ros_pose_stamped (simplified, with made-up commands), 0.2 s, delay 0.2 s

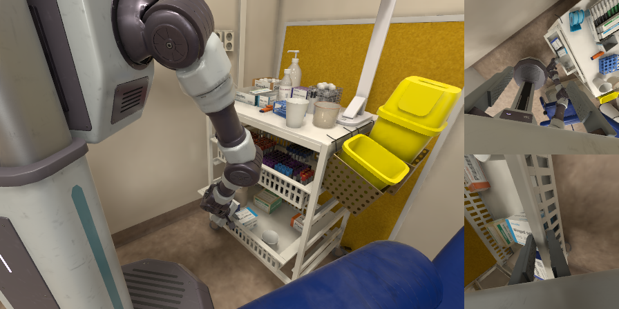R 417 -276 325, 44 -37 -82, -62 53 -58, 22. L 499 -54 1145, 0 0 -100, 0 -100 0, 104. Camera -341 -365 1064, 88 13 -46, 16 -99 2
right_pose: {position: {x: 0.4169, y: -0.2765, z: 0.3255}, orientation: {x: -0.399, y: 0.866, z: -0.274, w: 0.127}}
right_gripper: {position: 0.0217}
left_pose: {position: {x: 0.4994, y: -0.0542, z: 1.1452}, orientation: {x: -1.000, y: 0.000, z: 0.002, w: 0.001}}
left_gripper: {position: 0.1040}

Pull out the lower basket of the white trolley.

right_pose: {position: {x: 0.3476, y: -0.2183, z: 0.3247}, orientation: {x: -0.400, y: 0.867, z: -0.268, w: 0.125}}
right_gripper: {position: 0.0130}
left_pose: {position: {x: 0.4990, y: -0.0540, z: 1.1452}, orientation: {x: -1.000, y: 0.000, z: 0.001, w: 0.000}}
